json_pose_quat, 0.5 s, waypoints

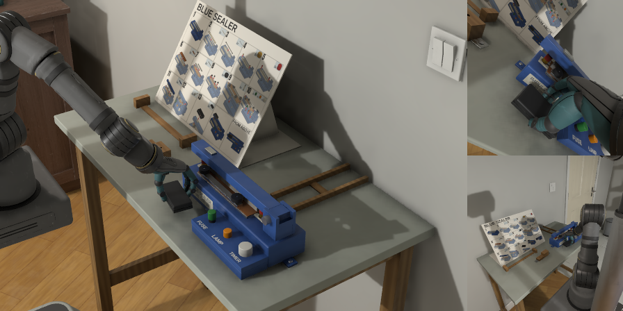R 348 -297 43, 5 0 -100, 99 -13 5, 38, tips 13 14 105, 17 64 105, 3 65 105. Base. Camera -274 -1526 1018, 45 71 -54, 85 -53 0
{"arm": {"position": [0.348, -0.297, 0.043], "rotation": [0.017, 0.751, 0.660, 0.019], "gripper": 0.038, "thumb": [0.013, 0.014, 0.105], "index": [0.017, 0.064, 0.105], "middle": [0.003, 0.065, 0.105]}, "base": [0.000, 0.000, 0.000]}

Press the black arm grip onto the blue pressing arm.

{"arm": {"position": [0.382, -0.292, 0.139], "rotation": [0.018, 0.722, 0.692, 0.020], "gripper": 0.023, "thumb": [0.015, 0.042, 0.097], "index": [0.017, 0.047, 0.101], "middle": [0.003, 0.054, 0.103]}}
